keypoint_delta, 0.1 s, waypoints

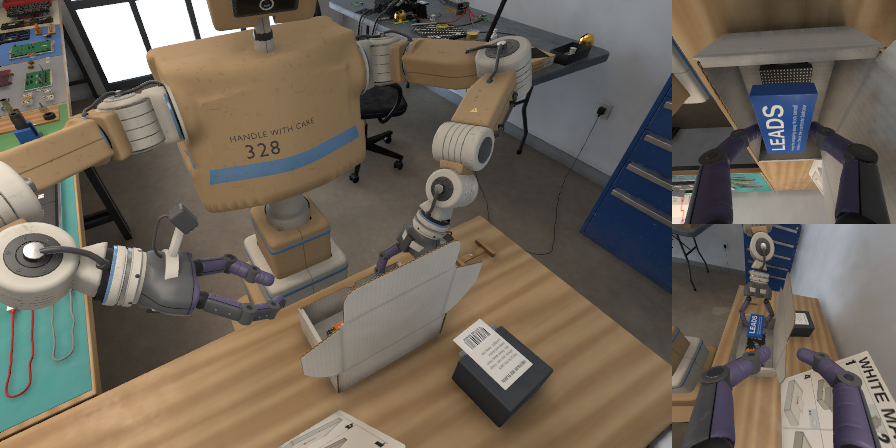R -96 385 285, 80 54 27, 42 -19 -89, 29, tips 0 -23 146, 0 23 146. L 89 609 446, -40 89 -22, 48 0 -88, 50, tips 0 35 146, 0 -32 147. Base. Camera 717, -2 69 72, 100 3 0

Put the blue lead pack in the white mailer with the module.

R499499501499502503502500495t500500500i500500500 L501535492494502515509501488t500493499i500511498 B500500500
